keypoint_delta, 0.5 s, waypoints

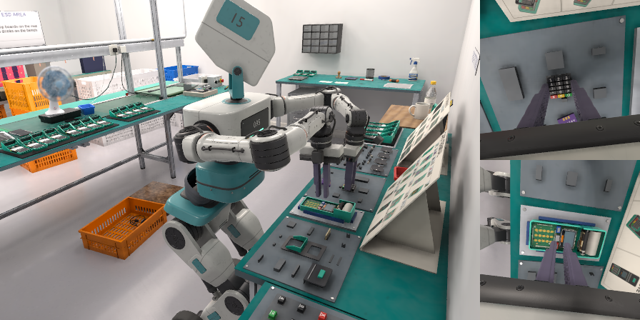R 257 531 970, 8 100 -5, 85 -9 -51, 14. L 402 586 1136, 0 100 0, -51 0 -86, 44. Base. Camera 1361, -1 39 92, 100 3 0

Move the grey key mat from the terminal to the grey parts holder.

R502514507499501500499501500 L499500499505501506499500497 B500500500
